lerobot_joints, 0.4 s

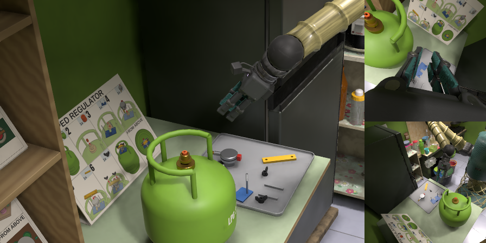R joints 152 42 47 124 90 54 63, 696 -147 333, 64 7 -77, 21 -97 8, 25. Torso joints 491. Camera 131 1133 1167, 41 -74 -53, -89 -45 -7
{"j1.pos": 151.5, "j2.pos": 41.9, "j3.pos": 46.9, "j4.pos": 124.0, "j5.pos": 89.6, "j6.pos": 54.0, "j7.pos": 63.4, "grip.pos": 22, "t1.pos": 491.4}

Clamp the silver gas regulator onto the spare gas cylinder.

{"j1.pos": 142.5, "j2.pos": 38.8, "j3.pos": 45.1, "j4.pos": 118.4, "j5.pos": 106.2, "j6.pos": 58.5, "j7.pos": 65.4, "grip.pos": 22, "t1.pos": 491.4}
